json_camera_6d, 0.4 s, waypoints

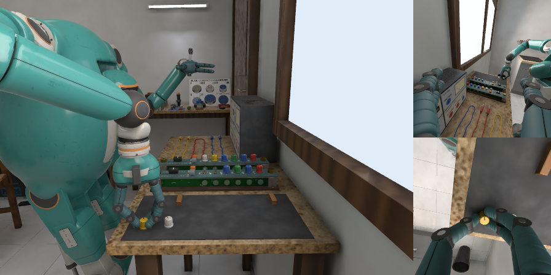R -137 174 523, 3 97 24, 96 -9 26, 7, tips 0 -12 145, 12 12 146, -12 13 146. L -48 -297 1062, 28 30 -91, -96 4 -28, 126, tips 0 75 145, 12 -74 147, -12 -74 147. Base. Camera 314, -2 -97 -25
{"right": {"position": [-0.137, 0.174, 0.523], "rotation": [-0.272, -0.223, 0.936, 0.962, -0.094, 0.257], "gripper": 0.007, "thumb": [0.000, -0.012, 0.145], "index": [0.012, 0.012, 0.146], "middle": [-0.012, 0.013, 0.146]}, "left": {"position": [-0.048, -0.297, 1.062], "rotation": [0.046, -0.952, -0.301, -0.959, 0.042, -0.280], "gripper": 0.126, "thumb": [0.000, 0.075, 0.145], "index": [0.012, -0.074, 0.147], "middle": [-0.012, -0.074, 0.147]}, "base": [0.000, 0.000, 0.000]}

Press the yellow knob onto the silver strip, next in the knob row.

{"right": {"position": [-0.133, 0.111, 0.515], "rotation": [-0.280, -0.223, 0.934, 0.960, -0.094, 0.265], "gripper": 0.000, "thumb": [0.000, -0.005, 0.142], "index": [0.012, 0.006, 0.145], "middle": [-0.012, 0.007, 0.144]}, "left": {"position": [-0.049, -0.298, 1.061], "rotation": [0.046, -0.952, -0.301, -0.959, 0.042, -0.280], "gripper": 0.126, "thumb": [0.000, 0.075, 0.145], "index": [0.012, -0.074, 0.147], "middle": [-0.012, -0.074, 0.147]}, "base": [0.000, 0.000, 0.000]}
